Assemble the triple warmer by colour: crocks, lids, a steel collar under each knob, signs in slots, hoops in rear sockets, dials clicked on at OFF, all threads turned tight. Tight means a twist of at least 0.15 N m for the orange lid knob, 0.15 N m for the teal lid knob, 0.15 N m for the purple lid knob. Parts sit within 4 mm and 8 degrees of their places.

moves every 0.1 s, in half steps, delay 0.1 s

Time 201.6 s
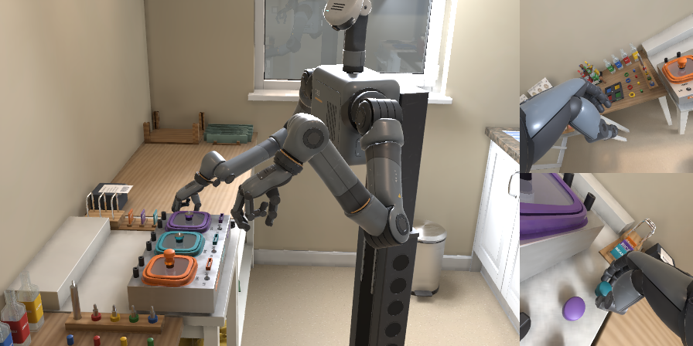C521 R436715702499600499402498479026t517526624i526569625m506568625r487541566e539647748 L501629517501600501596499527036t517480624i526427624m506427624r487460567e578647545

Rt500501500i500499500m500499500
Rt502520494i499492498m500493497r500500498
Rt504536485i499485495m500486493r500500497
R500498500t505539481i498481493m500483492
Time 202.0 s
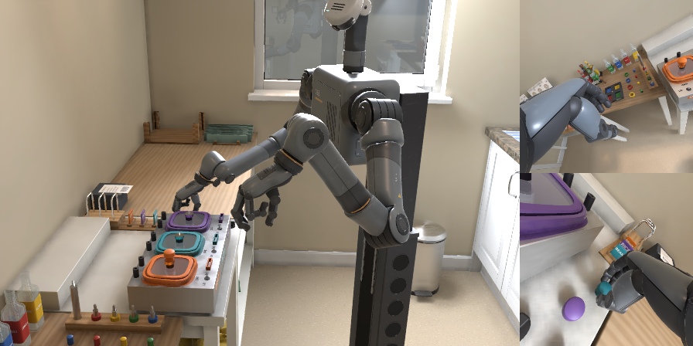C521 R436715702499600499402498479022t517529623i525568625m506567624r487541565e538647748 L501629517501600501596499527036t517480624i526427624m506427624r487460567e578647545

R502480500t505538482i498479492m500481491r500500497
R502458498t505536484i498479493m500481492r500500497
R502436488498494500500t504534484i498480493e492472527
R502422472498486500500t504531486i499482494m500484493r500500497e483466532
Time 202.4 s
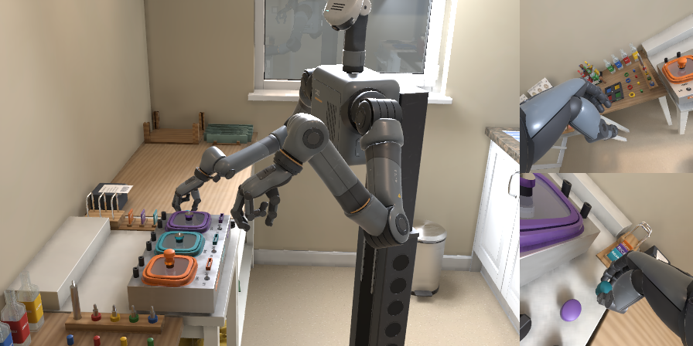C521 R436705700498600498403498476021t517530623i525568624m506567624r487541562e538643751 L501629517501600501596499527036t517480624i526427624m506427624r487460567e578647545

R503418452500478500500t503525491i499486496m500487495e472466524
R504424434500470500500t502518495i499490498m500490497r500500497
R504434422500464500500t502516495m500491497r500501497
R504444418500462500500t502516495i499491497
